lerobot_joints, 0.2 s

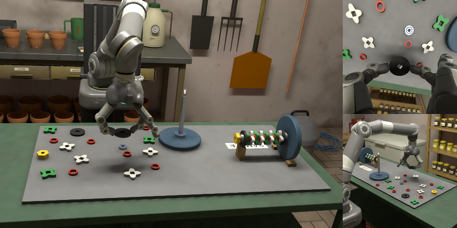R joints -28 36 -39 71 -6 95 -140, 689 53 126, 0 0 -100, -21 98 0, 48, tips 0 -37 160, 30 108 170, 0 34 161, -30 103 173. Torso joints 620. Base. Camera 1807 -28 713, -89 19 -41, 16 98 9
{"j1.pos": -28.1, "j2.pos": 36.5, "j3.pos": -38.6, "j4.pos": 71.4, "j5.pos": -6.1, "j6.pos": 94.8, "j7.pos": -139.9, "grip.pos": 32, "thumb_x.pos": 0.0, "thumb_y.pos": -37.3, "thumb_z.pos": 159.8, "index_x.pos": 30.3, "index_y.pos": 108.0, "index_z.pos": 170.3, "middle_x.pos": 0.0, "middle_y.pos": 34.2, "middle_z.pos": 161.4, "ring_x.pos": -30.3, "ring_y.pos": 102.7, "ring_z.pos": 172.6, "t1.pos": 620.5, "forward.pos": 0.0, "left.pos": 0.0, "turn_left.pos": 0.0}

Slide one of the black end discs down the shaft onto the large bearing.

{"j1.pos": -30.4, "j2.pos": 32.8, "j3.pos": -37.4, "j4.pos": 70.3, "j5.pos": -10.9, "j6.pos": 99.5, "j7.pos": -142.3, "grip.pos": 22, "thumb_x.pos": 0.0, "thumb_y.pos": -35.0, "thumb_z.pos": 159.4, "index_x.pos": 30.3, "index_y.pos": 112.1, "index_z.pos": 167.1, "middle_x.pos": 0.0, "middle_y.pos": 30.8, "middle_z.pos": 159.9, "ring_x.pos": -30.3, "ring_y.pos": 103.5, "ring_z.pos": 172.5, "t1.pos": 620.4, "forward.pos": -0.2, "left.pos": 0.0, "turn_left.pos": 0.0}
